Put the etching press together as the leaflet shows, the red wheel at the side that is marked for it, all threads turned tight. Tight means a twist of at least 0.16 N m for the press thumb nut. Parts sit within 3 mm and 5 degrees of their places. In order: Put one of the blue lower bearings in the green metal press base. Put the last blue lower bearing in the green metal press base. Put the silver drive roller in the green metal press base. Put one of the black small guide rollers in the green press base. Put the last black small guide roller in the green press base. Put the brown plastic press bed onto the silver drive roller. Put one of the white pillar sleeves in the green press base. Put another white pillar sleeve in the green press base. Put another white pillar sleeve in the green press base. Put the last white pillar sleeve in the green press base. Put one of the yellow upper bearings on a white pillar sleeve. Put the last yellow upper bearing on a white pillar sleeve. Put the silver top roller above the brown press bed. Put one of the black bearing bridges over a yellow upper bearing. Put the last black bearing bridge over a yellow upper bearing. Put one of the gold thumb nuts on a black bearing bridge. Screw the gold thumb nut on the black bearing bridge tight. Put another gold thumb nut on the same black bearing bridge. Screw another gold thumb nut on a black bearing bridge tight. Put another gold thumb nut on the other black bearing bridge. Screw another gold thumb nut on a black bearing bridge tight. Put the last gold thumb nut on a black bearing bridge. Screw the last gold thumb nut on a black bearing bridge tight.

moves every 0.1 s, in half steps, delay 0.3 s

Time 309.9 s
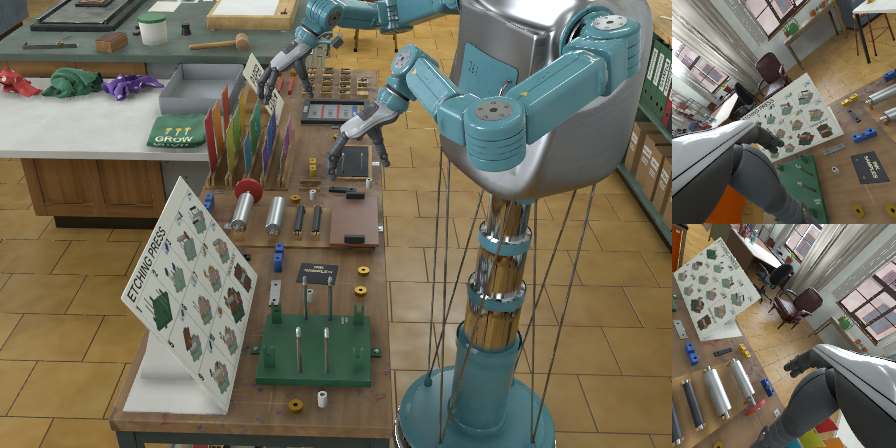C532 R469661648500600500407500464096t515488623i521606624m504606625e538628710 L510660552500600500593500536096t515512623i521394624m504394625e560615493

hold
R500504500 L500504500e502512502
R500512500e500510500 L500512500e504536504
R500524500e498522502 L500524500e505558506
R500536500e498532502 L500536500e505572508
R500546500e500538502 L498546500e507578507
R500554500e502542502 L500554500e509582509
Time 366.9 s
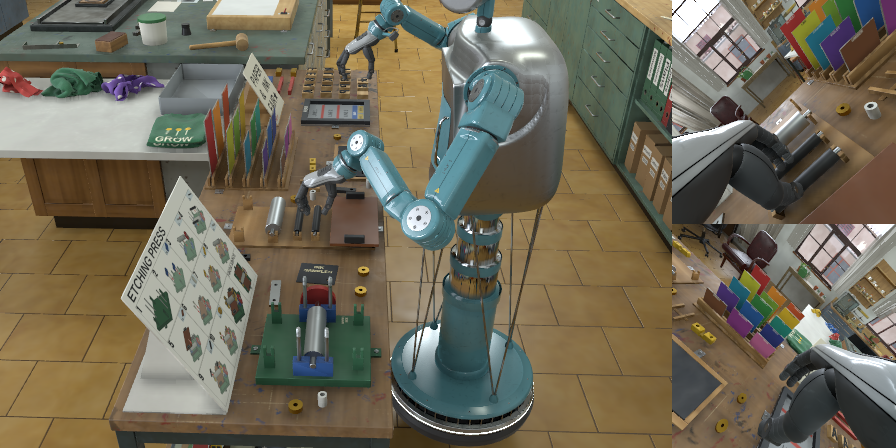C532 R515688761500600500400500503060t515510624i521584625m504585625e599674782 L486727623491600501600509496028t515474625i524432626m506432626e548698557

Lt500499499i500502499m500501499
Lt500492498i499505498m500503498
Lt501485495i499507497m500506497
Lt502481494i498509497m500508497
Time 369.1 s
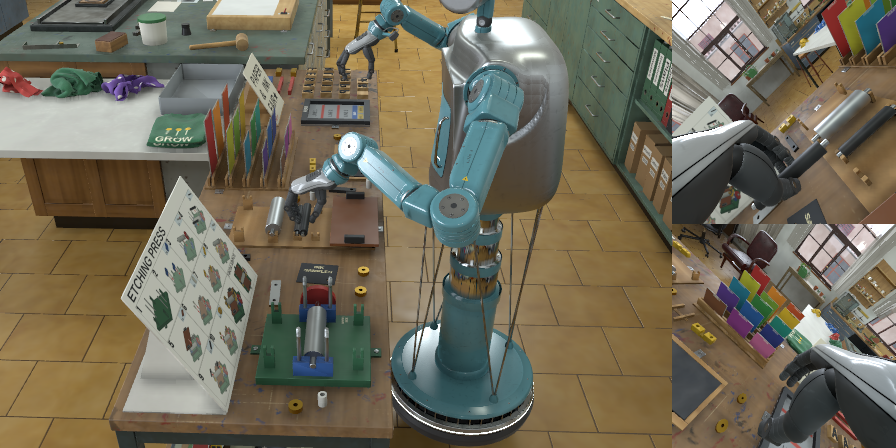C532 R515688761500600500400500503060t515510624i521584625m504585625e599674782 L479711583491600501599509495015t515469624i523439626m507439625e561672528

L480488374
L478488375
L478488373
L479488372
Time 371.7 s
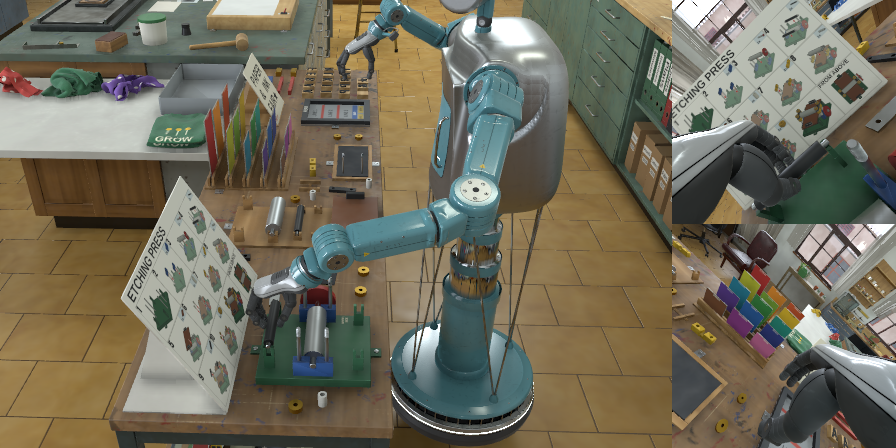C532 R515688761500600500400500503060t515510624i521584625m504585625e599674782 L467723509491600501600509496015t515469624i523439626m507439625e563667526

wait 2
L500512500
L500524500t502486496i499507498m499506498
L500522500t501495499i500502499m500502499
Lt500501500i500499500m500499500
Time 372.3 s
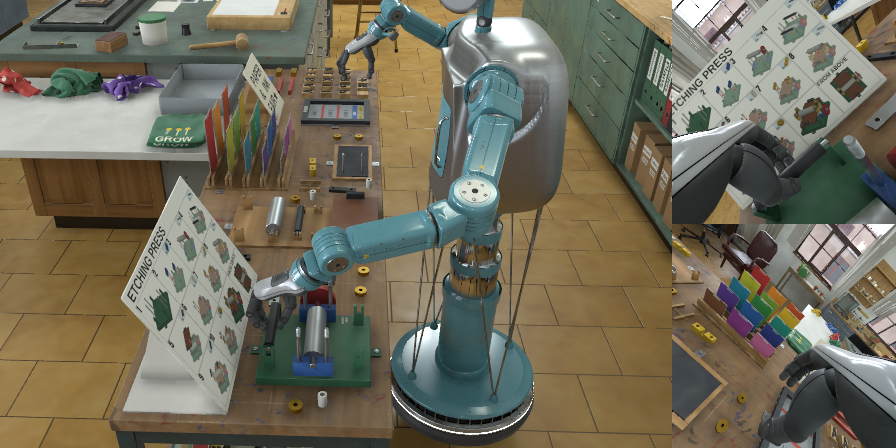C532 R515688761500600500400500503060t515510624i521584625m504585625e599674782 L467723509491600501600509496015t515469624i523439626m506439625e562668526

Lt500501500i500499500
Lt500502500i500498500m500498500
L500502500t500502500i500498500m500498500
Lt500505500i500494500m500495500
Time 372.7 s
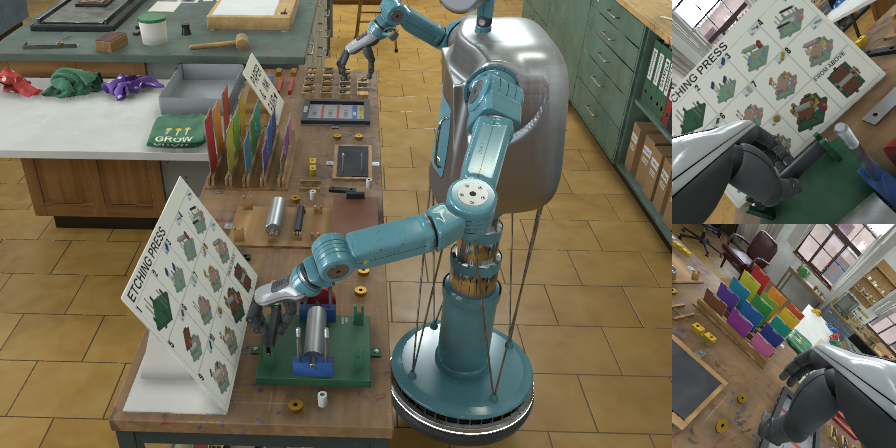C532 R515688761500600500400500503060t515510624i521584625m504585625e599674782 L467727509491600501600509496017t515470624i524438626m506438625e562669527

Lt500503500
hold
hold
Lm500499500
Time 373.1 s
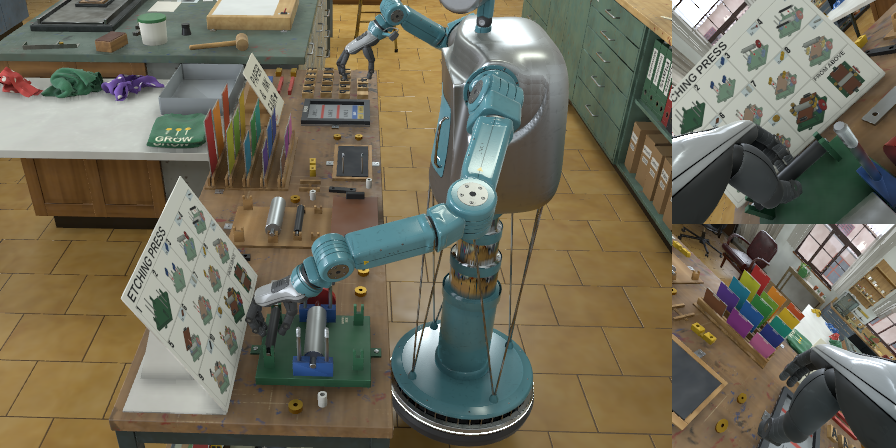C532 R515688761500600500400500503060t515510624i521584625m504585625e599674782 L467727509491600501600509496023t515473624i524435626m506435625e562669527

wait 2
L500480500
L501456502
L501428511
L501410527e518448479
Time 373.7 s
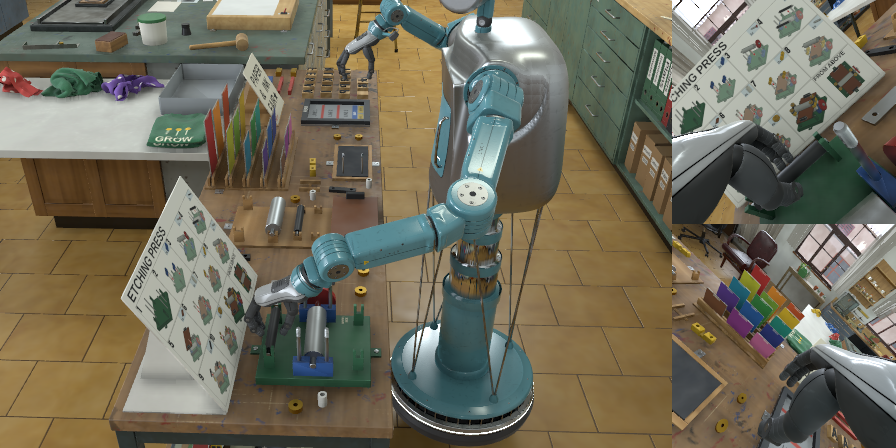C532 R515688761500600500400500503060t515510624i521584625m504585625e599674782 L467727509491600501600509496028t515475624i524431626m506432625e562669527

L503416560499498503500
L508438592500500504500
L511474615501500506500
L512502624501500506500
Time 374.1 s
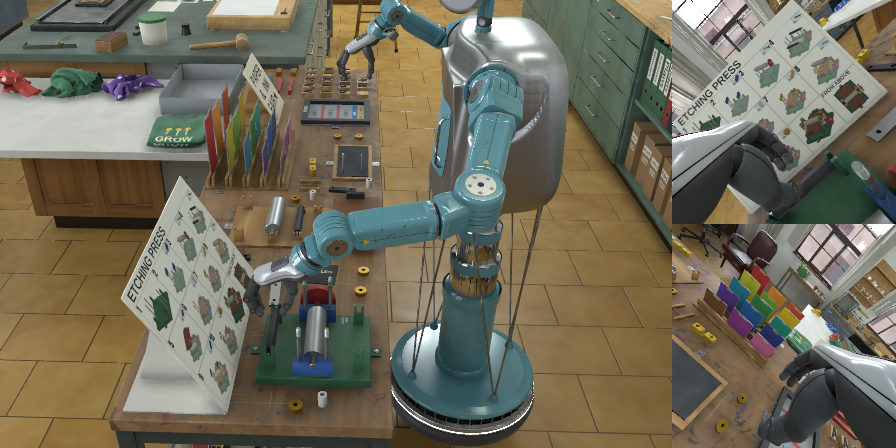C532 R515688761500600500400500503060t515510624i521584625m504585625e599674782 L467713511491600501600509496028t515475624i524431626m506431625e565662524

L510520629503500505500
L510524629503500505500
L510526629501500506500
L511526627501502506500
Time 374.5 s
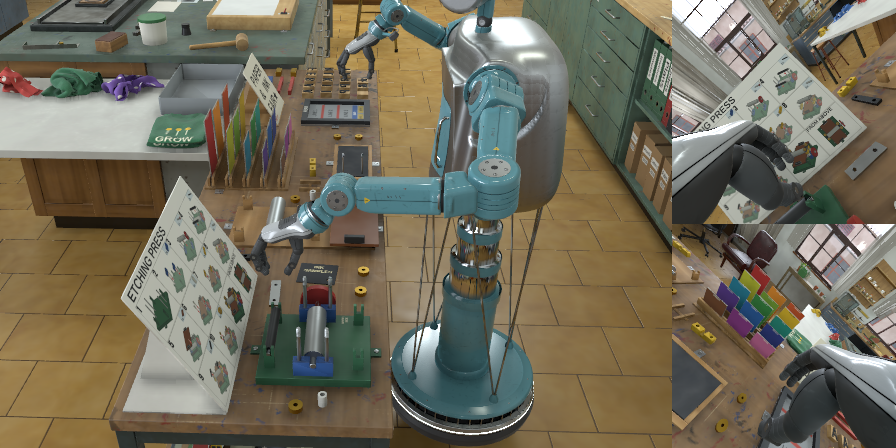C532 R515688761500600500400500503060t515510624i521584625m504585625e599674782 L469707537487599500599513497028t515475624i524431626m506431625e570655521

L511526627501502506500
L511526627501500506500
L509524628501500506500
L509524628499500507500
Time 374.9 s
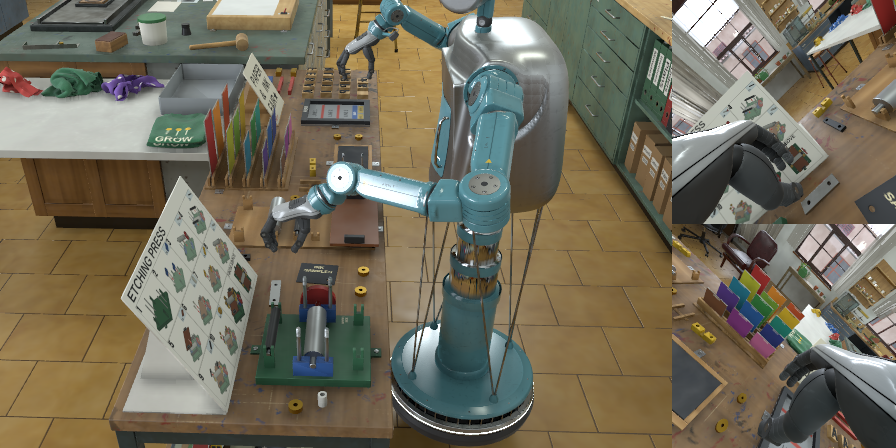C532 R515688761500600500400500503060t515510624i521584625m504585625e599674782 L471711561483599500598517496028t515475624i524431626m506431625e567665524

L511524627499500507500e460578572
L512524624501500506500
L509522616501502506500
L508522605500502504500
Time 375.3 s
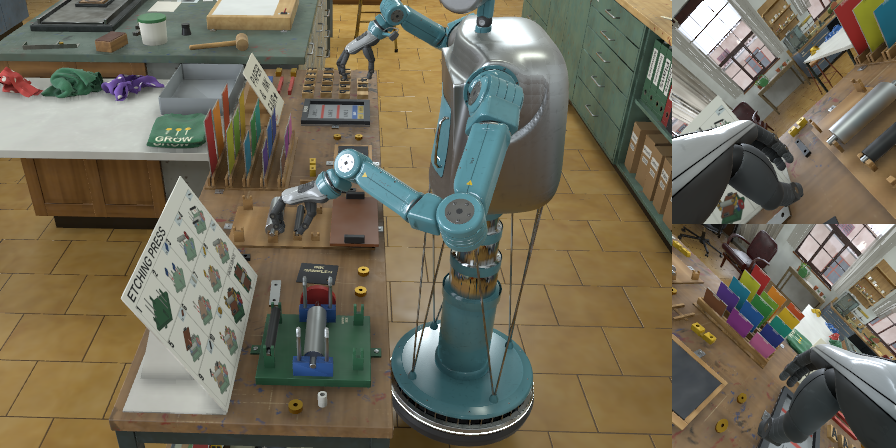C532 R515688761500600500400500503060t515510624i521584625m504585625e599674782 L473717588478598501598522497028t515475624i524431626m506431625e559683536

L506518581499500503500
L506510556499500503500
L502506529
L500502509
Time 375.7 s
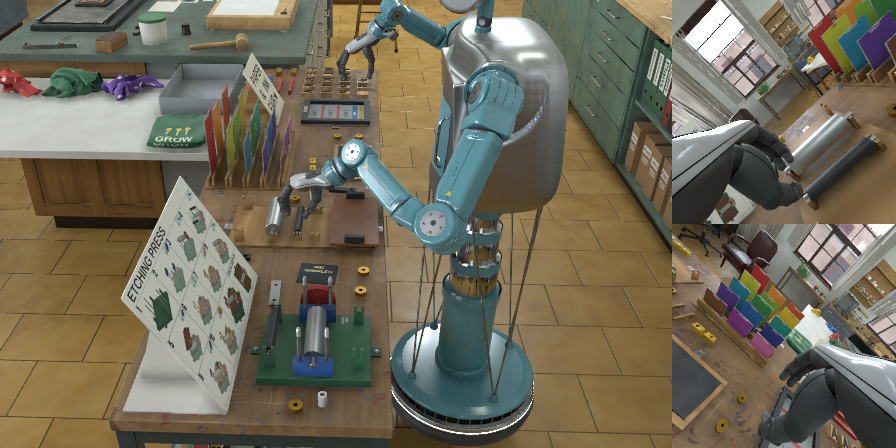C532 R515688761500600500400500503060t515510624i521584625m504585625e599674782 L475722616474597501596526496028t515475624i524431626m506431625e551699556

hold
hold
hold
hold
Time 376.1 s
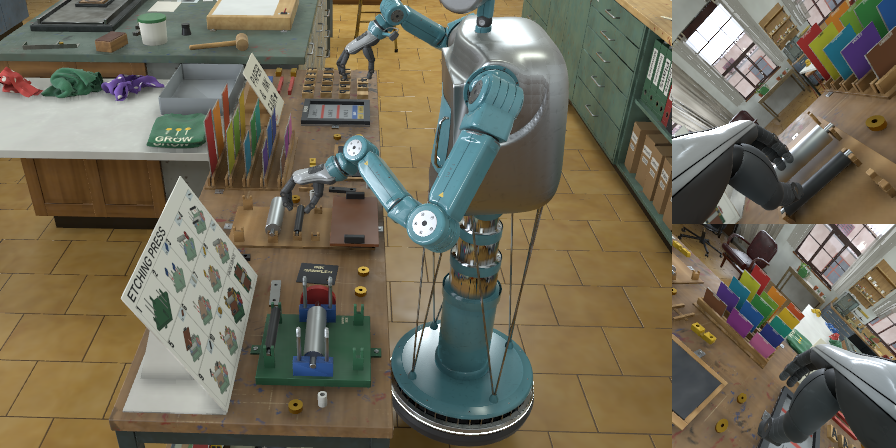C532 R515688761500600500400500503060t515510624i521584625m504585625e599674782 L475723621473596501596527496028t515475624i524431626m506431625e551701559

hold
L499512507
L500526516
L499536519e505510513
L499540514501500502500t500497500i500504500m500503500e508508510
L499540507t500492500i500506500m500509500e510508506
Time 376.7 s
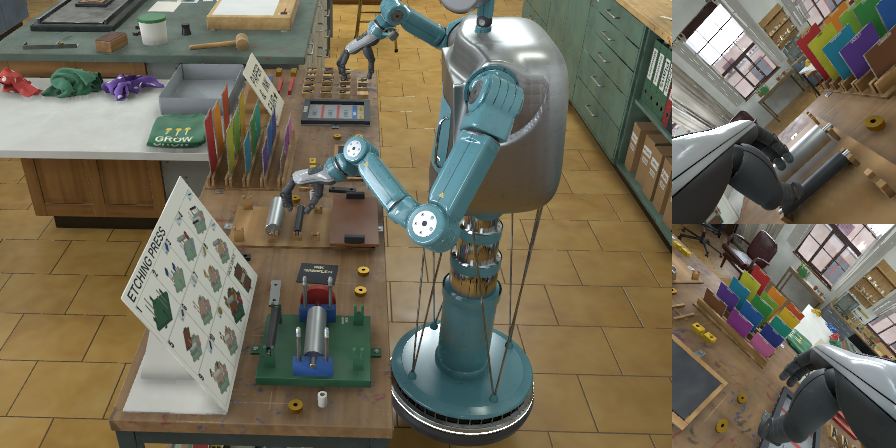C532 R515688761500600500400500503060t515510624i521584625m504585625e599674782 L475724622473596501596527496028t515475624i524431626m506431625e551701560

L502534503t500490500i500506500m500510500e509508504
L501520502t500496500i500507500m500506500
Lt500499499i500502499m500501499
Lt501492497i499504498m500505497
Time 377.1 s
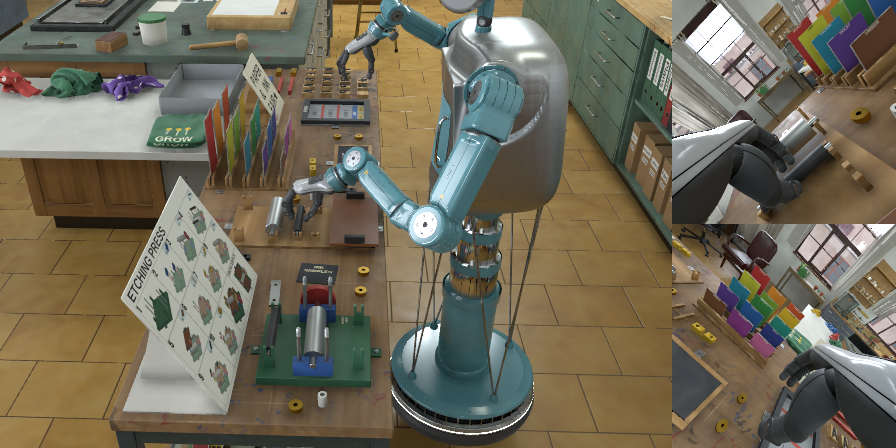C532 R515688761500600500400500503060t515510624i521584625m504585625e599674782 L475733624472596501596528496019t515470625i524436626m506437626e552703562

Lt502485495i499506497m499508496
Lt502481494i499509497m499510496
hold
hold
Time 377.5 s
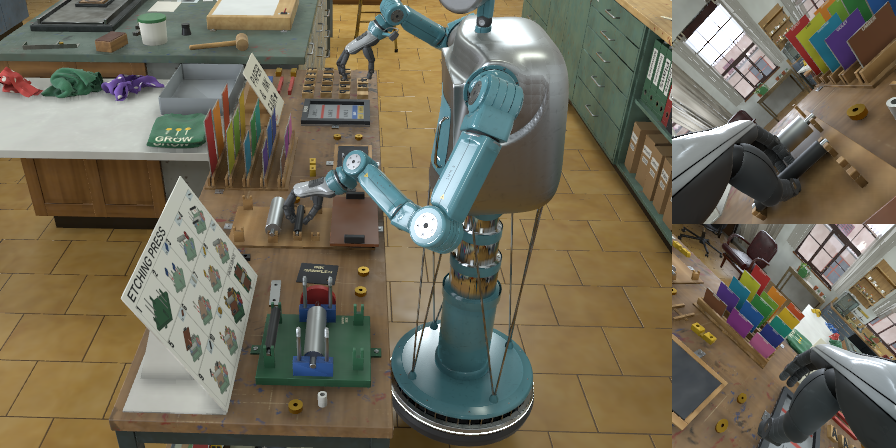C532 R515688761500600500400500503060t515510624i521584625m504585625e599674782 L475734625472596501596528496016t515469624i524438625m507438625e553704562

L500480500
L501458497
L501434493
L504420482
L515422448
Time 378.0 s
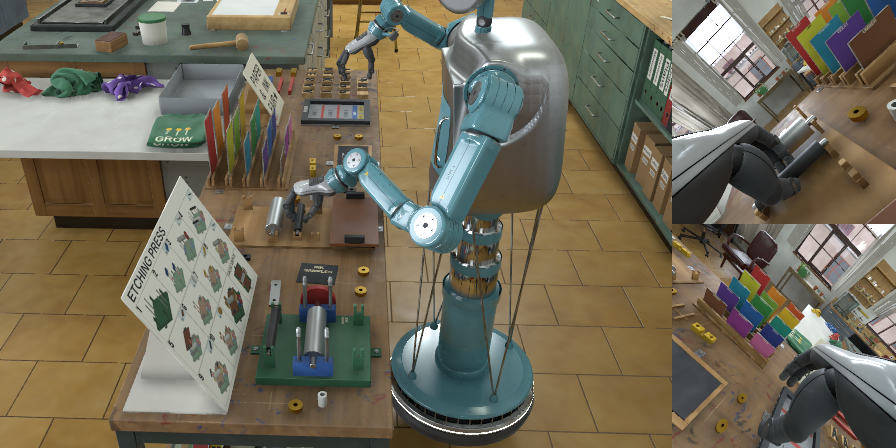C532 R515688761500600500400500503060t515510624i521584625m504585625e599674782 L475731625472596501596528496015t515468624i524439625m506439625e553703562

L525434413e519454419
L532454389e545440395
L535470378e566424388
L537480377e579404387
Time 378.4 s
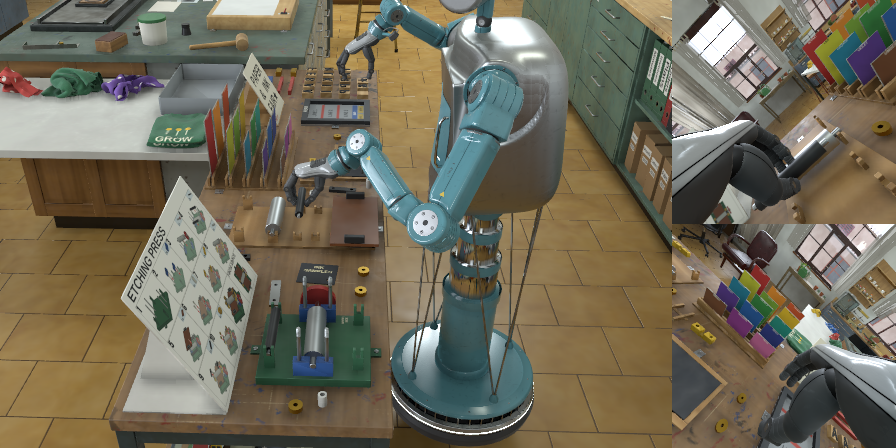C532 R515688761500600500400500503060t515510624i521584625m504585625e599674782 L478716617472596501596528496015t515468624i524439625m506439625e551699557

L536480379500498500500e582380397
L530482397e567370419
L524484416
L522488424
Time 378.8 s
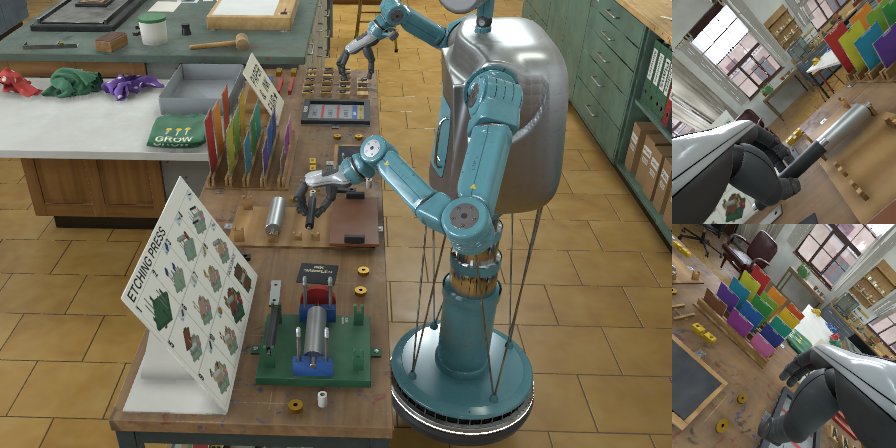C532 R515688761500600500400500503060t515510624i521584625m504585625e599674782 L485710591472596502596528496015t515468624i524439625m506439625e564683534

L519486428e505310481
L521486427e503316501
L523484421e518358515
L526484408499500498500
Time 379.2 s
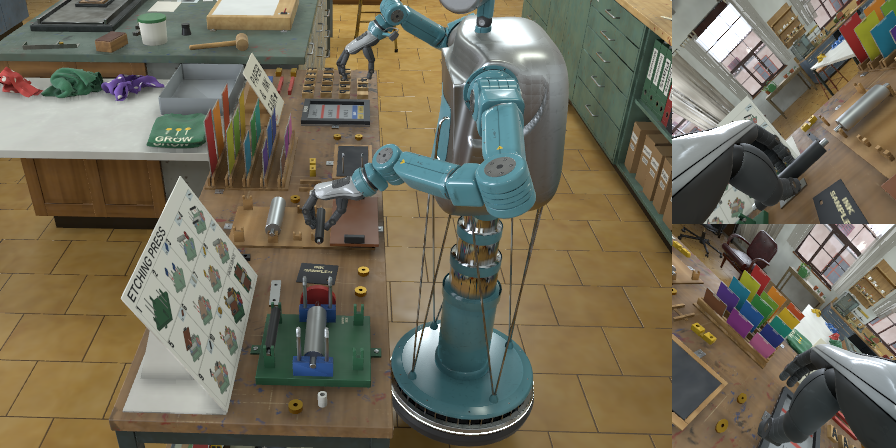C532 R515688761500600500400500503060t515510624i521584625m504585625e599674782 L490707573472596502596528497015t515468624i524439625m506439625e575653520

L532480389
L537478377
L540480375
L539482377
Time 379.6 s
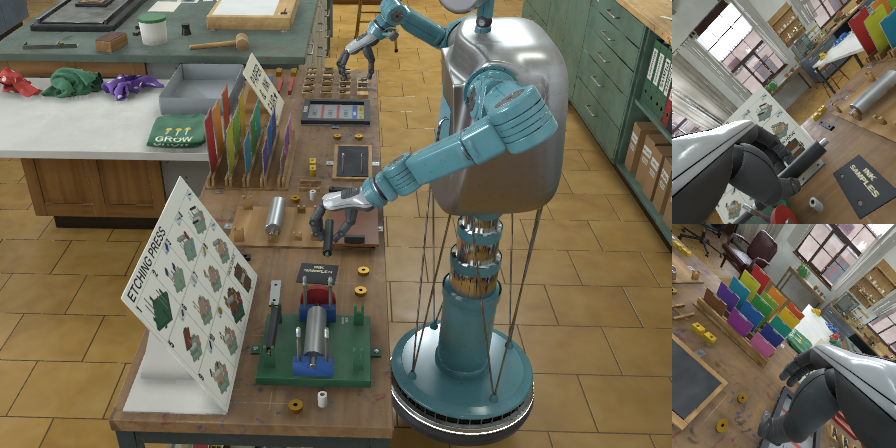C532 R515688761500600500400500503060t515510624i521584625m504585625e599674782 L495703555473596501596528496015t515468624i524439625m506439625e578621522

L537480377
L536494379
L534518388
L526552415
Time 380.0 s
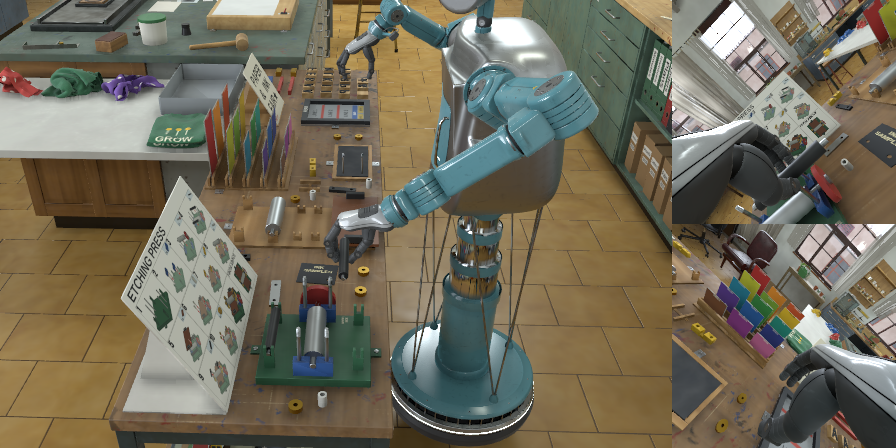C532 R515688761500600500400500503060t515510624i521584625m504585625e599674782 L504698525473596501596527496015t515468624i524439625m506439625e599617524

L514582456
L504588486
L499570498
L498544501
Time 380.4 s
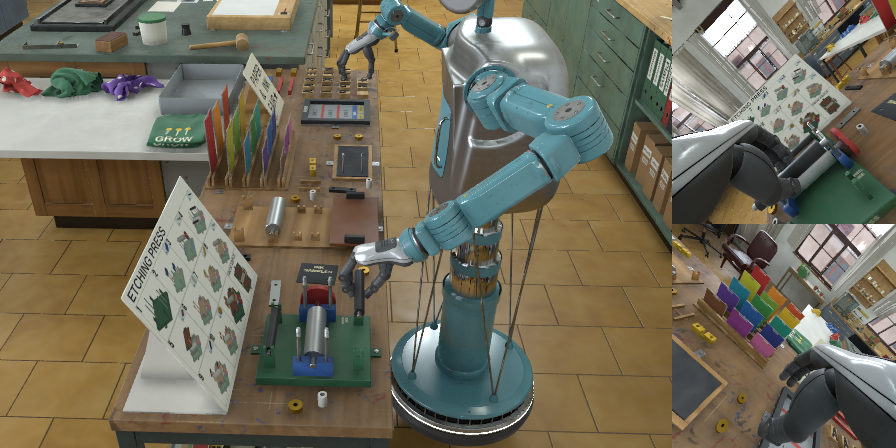C532 R515688761500600500400500503060t515510624i521584625m504585625e599674782 L510708507473596502596527496015t515468624i524439625m506439625e604631522

hold
hold
hold
hold
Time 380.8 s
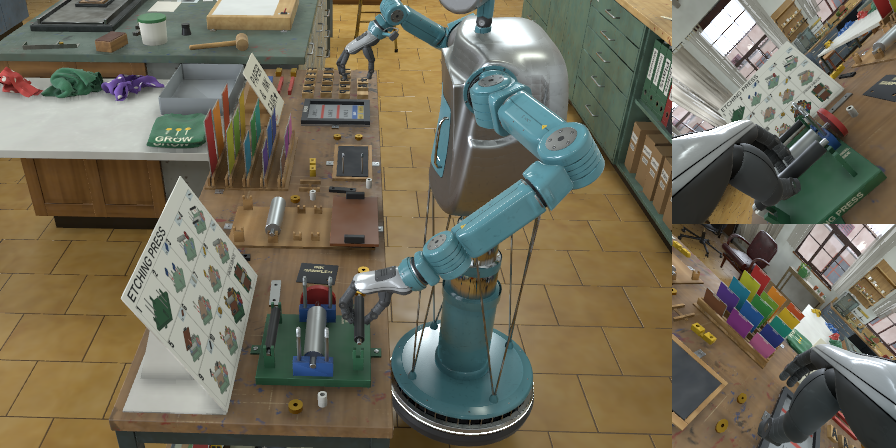C532 R515688761500600500400500503060t515510624i521584625m504585625e599674782 L510718507473596501596527496015t515468624i524439625m506439625e602638521

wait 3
L500504500500502500500
L500508500500504500500
L499512498
L500516500e502522499
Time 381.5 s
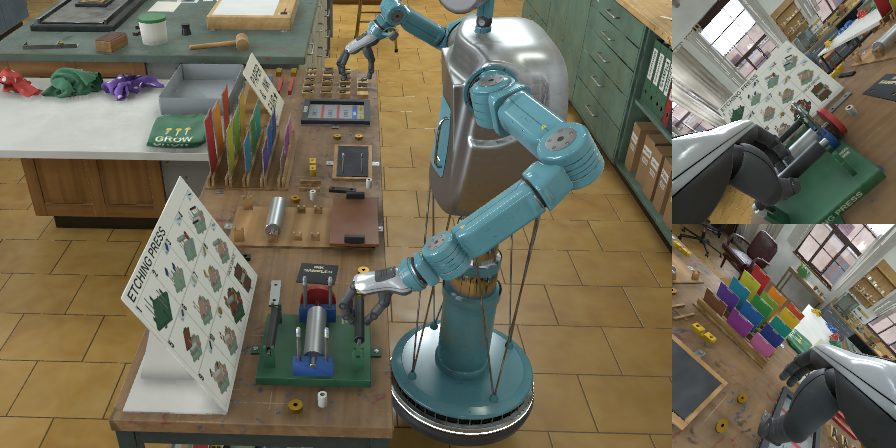C532 R515688761500600500400500503060t515510624i521584625m504585625e599674782 L510718507473596501596527496015t515468624i524439625m506439625e602638521

L500516500e503520501
L500514500
L500510500
hold
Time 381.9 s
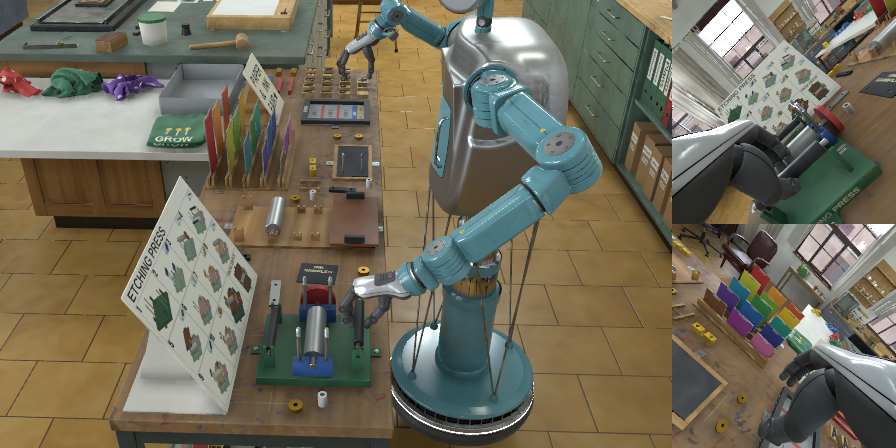C532 R515688761500600500400500503060t515510624i521584625m504585625e599674782 L510721507473596502596527495015t515468624i524439625m506439625e602641521

hold
L501500502
hold
hold
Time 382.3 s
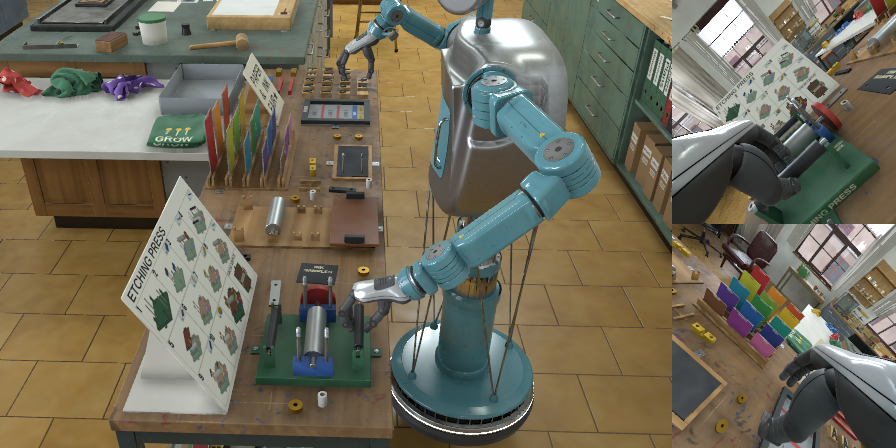C532 R515688761500600500400500503060t515510624i521584625m504585625e599674783 L510723507473596502596527495015t515468624i524439625m506439625e602643521

L500514500
L500524500t501487496i498506498m500507497
L500520500t500496499i499502500m500503499
L502508499t500501500i500499500m500499500
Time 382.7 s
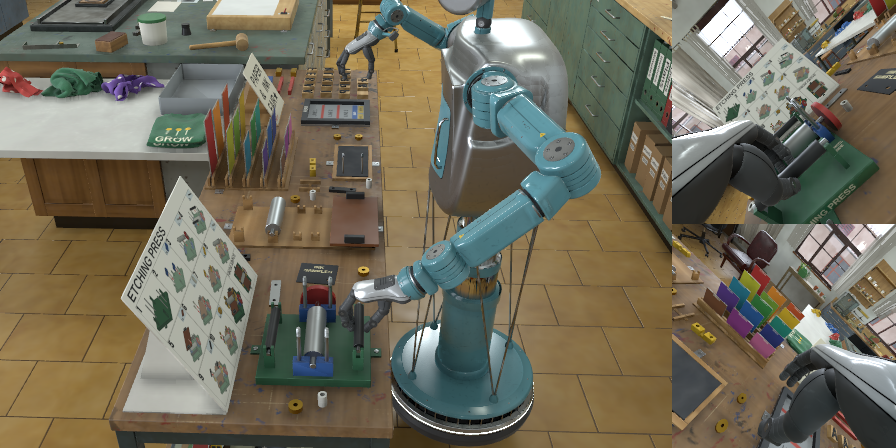C532 R515688761500600500400500503060t515510624i521584625m504585625e599674783 L510723507473596501596527495015t515468624i524439625m506439625e602643521

L502502499t500501500i501499500m500499500
Lt500502500i501498500m500498500
Lt500502500i500498500m500498500
Lt500504500i500496500m500495500
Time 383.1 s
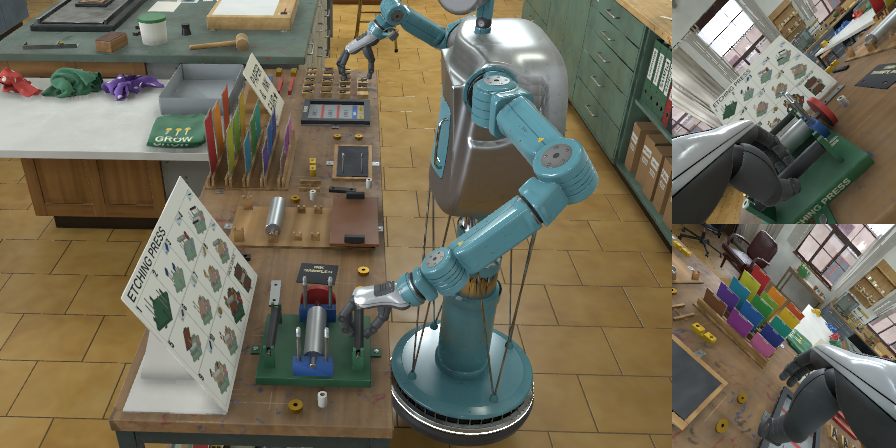C532 R515688761500600500400500503060t515510624i521584625m504585625e599674783 L510727507473596502596527495017t515470624i524438625m506438626e601646521

hold
Li500497500
hold
hold
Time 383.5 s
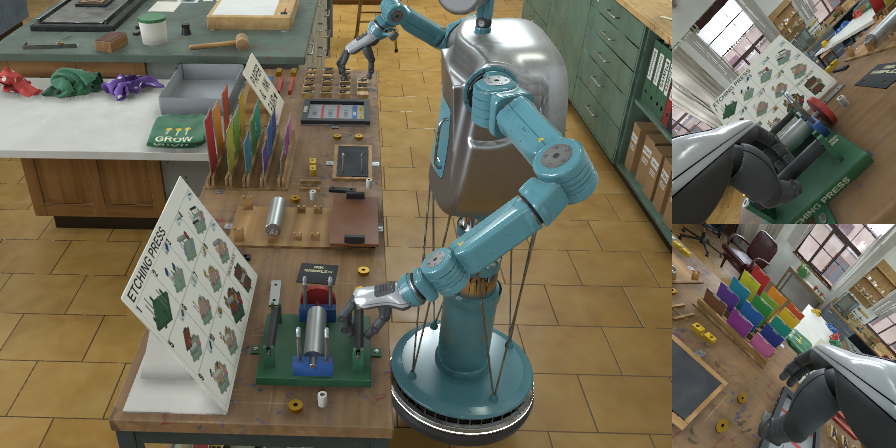C532 R515688761500600500400500503060t515510624i521584625m504585625e599674783 L510727507473596502596527495023t515472624i524435625m507435626e601646521

Li499500500
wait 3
Le495494498
Le490486499
Le489488497
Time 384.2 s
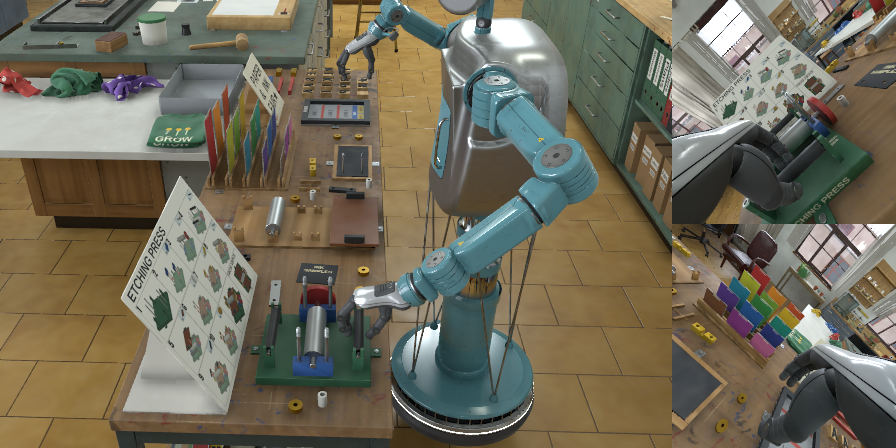C532 R515688761500600500400500503060t515510624i521584625m504585625e599674783 L510727507473596501596527495028t515474624i524432625m507432626e601646521

Le490488499
Le487484498
hold
Le487490498
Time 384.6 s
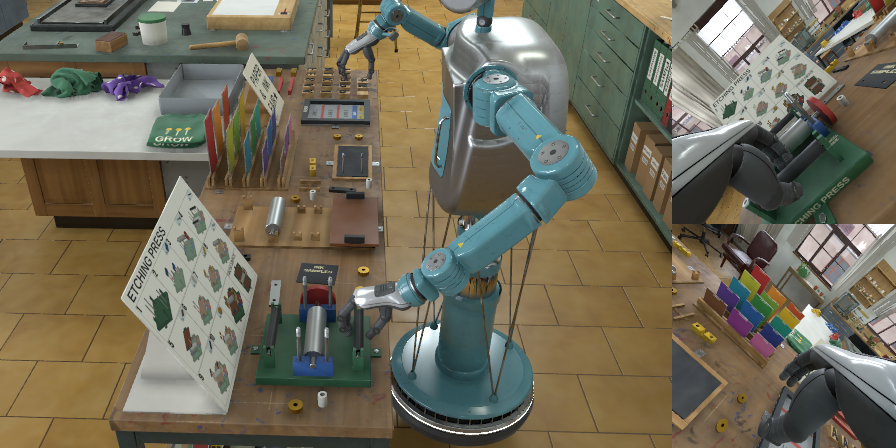C532 R515688761500600500400500503060t515510624i521584625m504585625e600674782 L510727507473596502596527495028t515474624i523432625m507432626e600644520

Le487488498
Le487488498
Le486484499
hold
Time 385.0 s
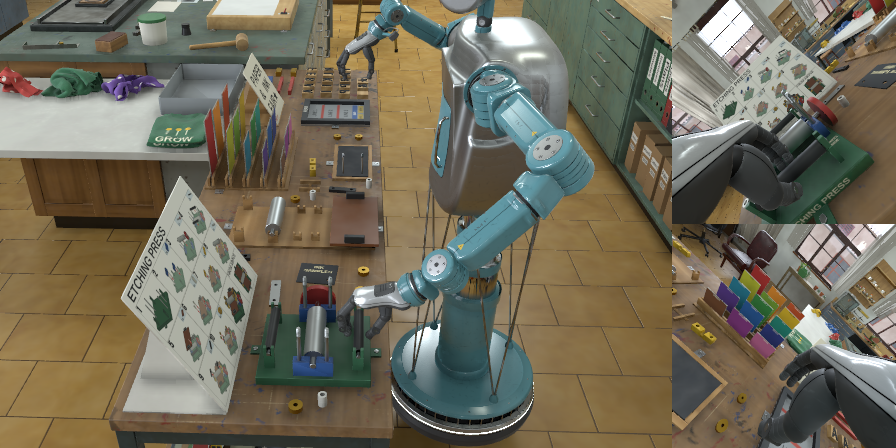C532 R515688761500600500400500503060t515510624i521584625m504585625e599674782 L510727507473596502596527495028t515474624i523432625m507432626e598641520

Le483488498
Le483486498
Le483488498
Le484486500
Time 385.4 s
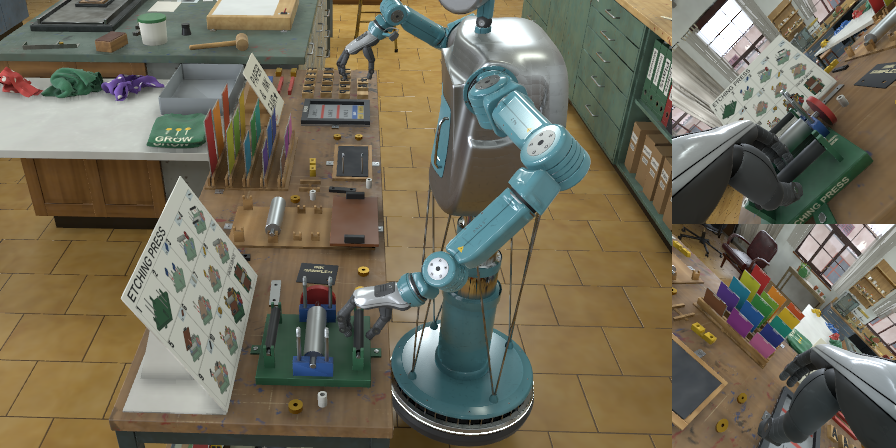C532 R515688761500600500400500503060t515510624i521584625m504585625e599674782 L510727507473596502596527495028t515474624i523432625m507432626e595639519

Le481488499
Le484488500
Le482484501
Le479488500
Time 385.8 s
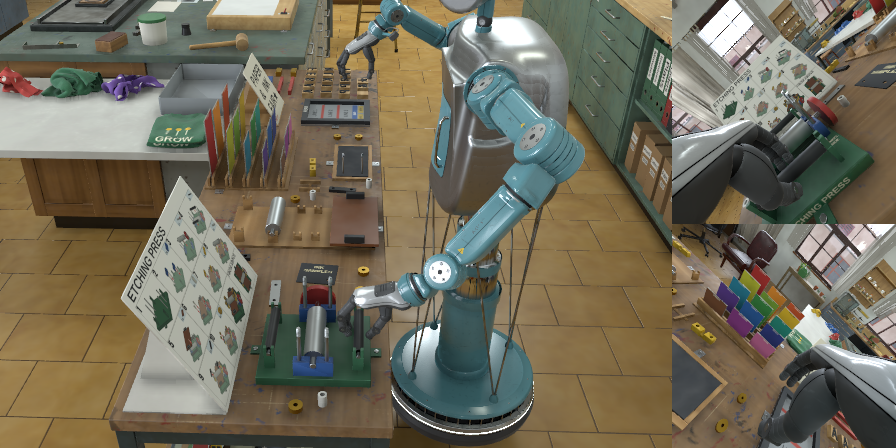C532 R515688761500600500400500503060t515510624i521584625m504585625e600674782 L510727507473596501596527495028t515474624i523432625m507432626e591635519

L500494500
L500476500e497476504
L499452503
L497426511500502500500
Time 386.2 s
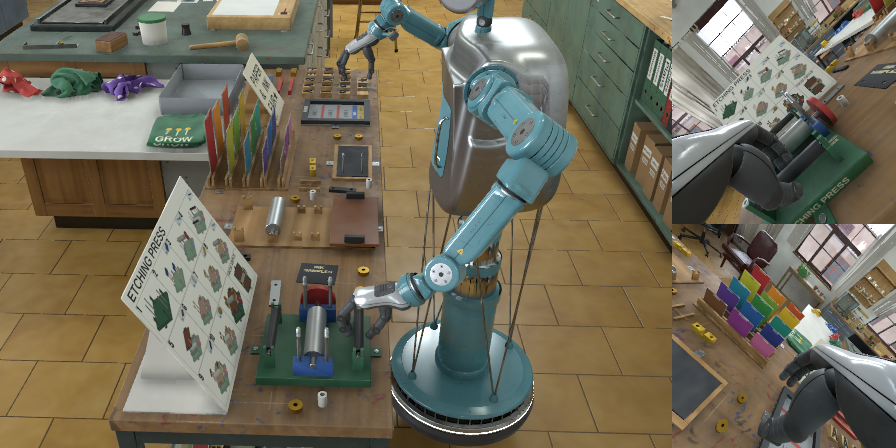C532 R515688761500600500400500503060t515510624i521584625m504585625e599674782 L510727507473596502596527495028t515474624i523432625m507432626e588632519

L493410529500506500500
L487414560501512497500
L481434589500516496500
L475466608500520496500
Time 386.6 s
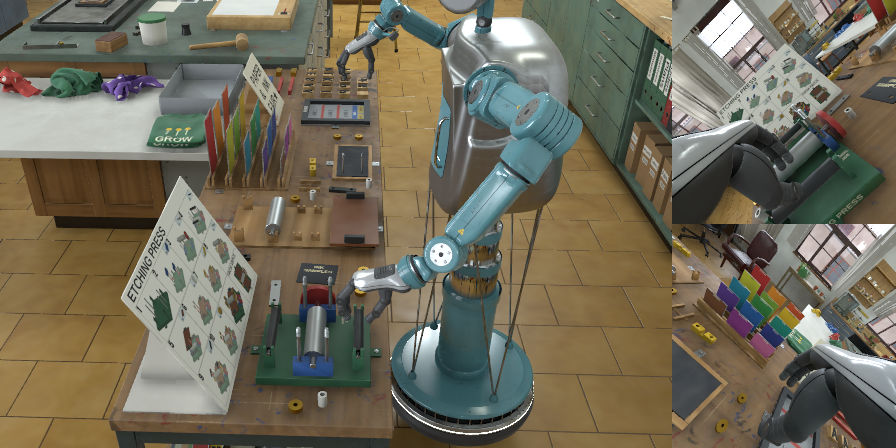C532 R515688761500600500400500503060t515510624i521584625m504585625e599674782 L509715508473596502596527494028t515474624i523432625m507432626e589624521

L474490618500522496500
L471506621501524493500
L471510621499524494500
L471512621499524494500
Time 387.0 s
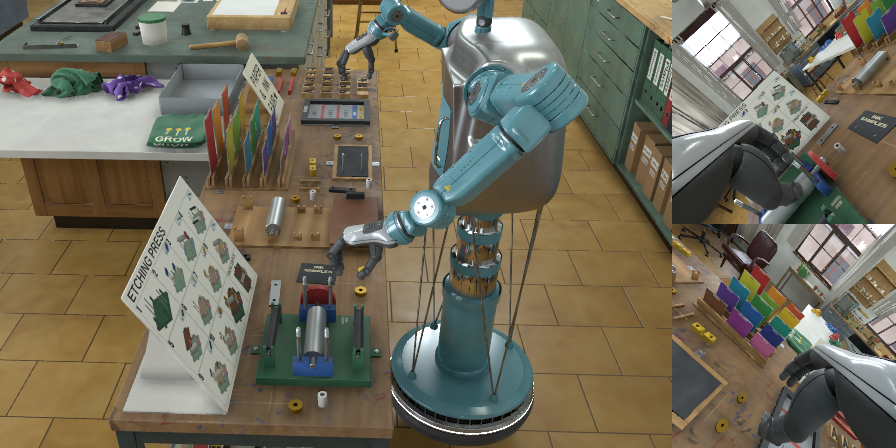C532 R515688761500600500400500503060t515510624i521584625m504585625e599674782 L505703528476597504595524482028t515474624i523432625m507432626e590613525

L472510623500524496500
L474514622499522494500
L472512618497522495500e454590482
L473510611498520497500e467644486
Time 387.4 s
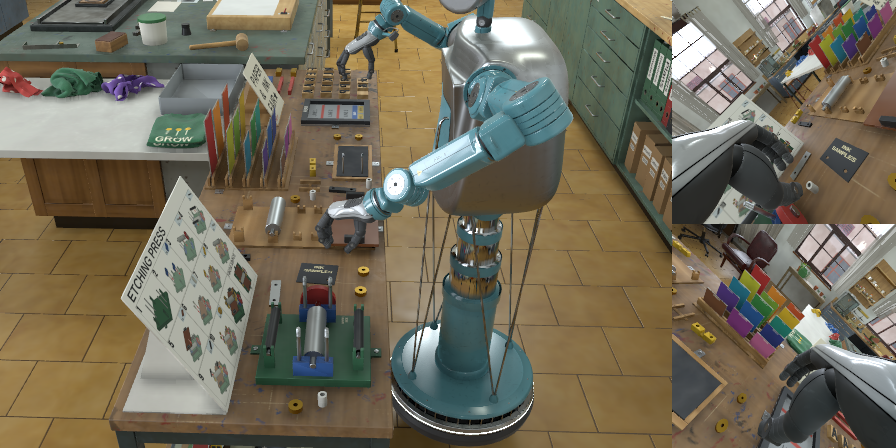C532 R515688761500600500400500503060t515510624i521584625m504585625e599674782 L499705554482598507592519465028t515474624i523432625m507432626e585618523

L474510606498520497500e472686499
L474510613498522497500e449694531
L473510620497522495500
L471510626497522495500
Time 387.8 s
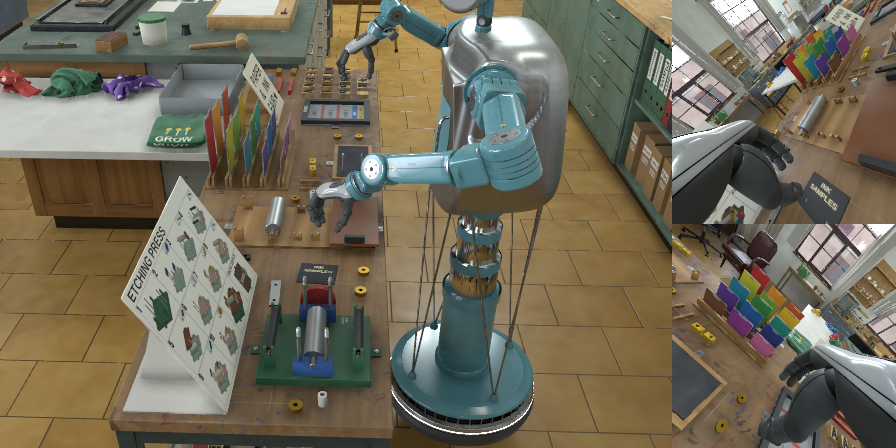C532 R515688761500600500400500503060t515510624i521584625m504585625e599674782 L494708579487599507586515451028t515474624i523432625m507432626e575639519

L471512626495524496500
L473512625495524496500
L474512622495522496500
L472512623498522497500
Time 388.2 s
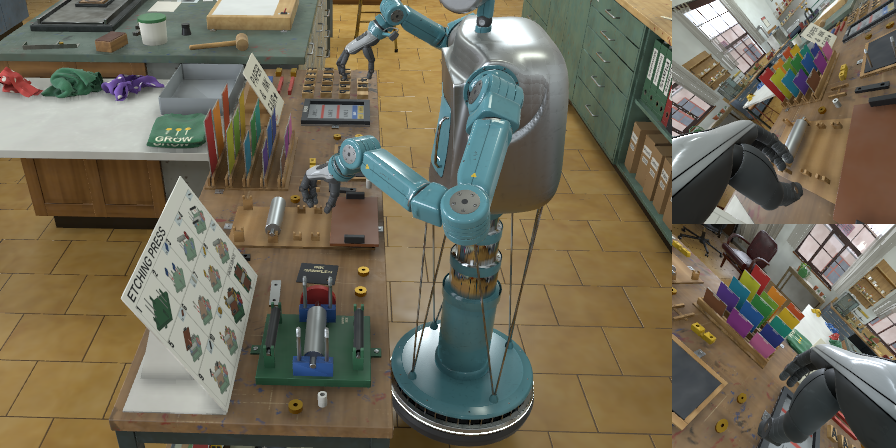C532 R515688761500600500400500503060t515510624i521584625m504585625e599674782 L488710604492599507577511437028t515474624i523432625m507432626e561674530

L473510625498522497500
L475510624496524497500
L473512620495522498500
L475512612496520497500
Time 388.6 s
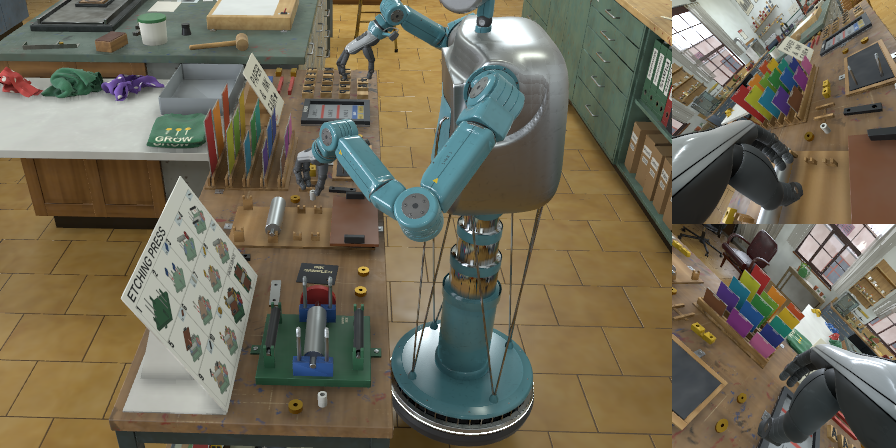C532 R515688761500600500400500503060t515510624i521584625m504585625e599674782 L483713630496600505565506425028t515474624i523432625m507432626e541687550

L478508601496518497500
L484506578497514499500
L490504551500510500500
L496502525
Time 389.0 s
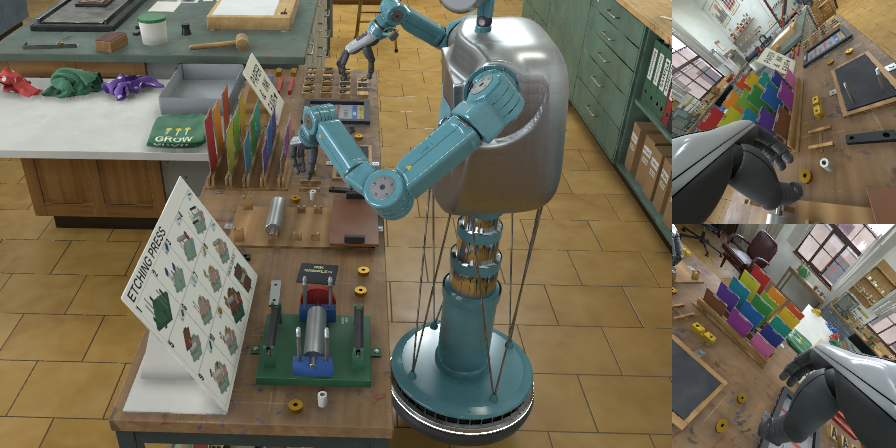C532 R515688761500600500400500503060t515510624i521584625m504585625e599674782 L477715655499600501553501415028t515474624i523432625m507432626e527688573

L498500508
L498500501500500500500
L499500498
hold
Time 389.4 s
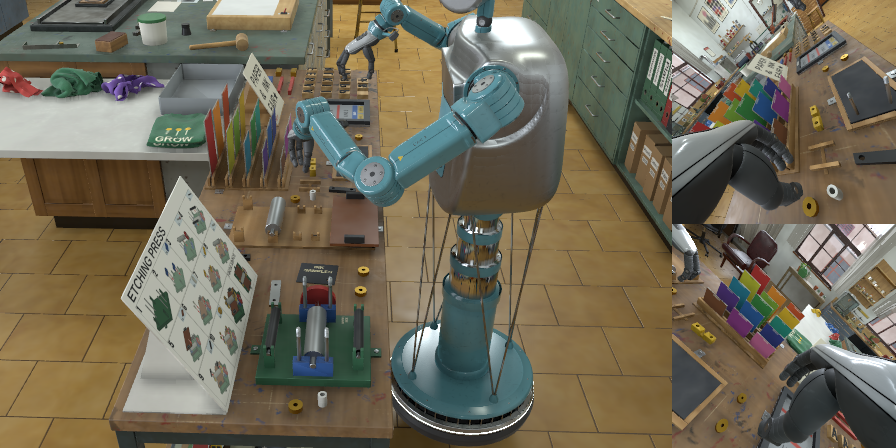C532 R515688761500600500400500503060t515510624i521584625m504585625e599674782 L475716665500600500547500412028t515474624i523432625m507432626e523686584

B498504498
B495510494
B492517490
B489523486
